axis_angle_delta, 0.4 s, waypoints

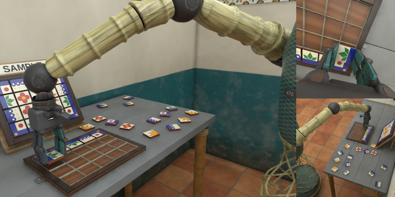R 968 16 57, 0 0 -100, 70 72 0, 49. Base. Camera 723 670 410, -8 -96 -28, -100 9 -1

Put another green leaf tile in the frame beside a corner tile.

position: 0.0 0.0 -1.6; gripper: 4.1
base: 0.0 0.0 0.0
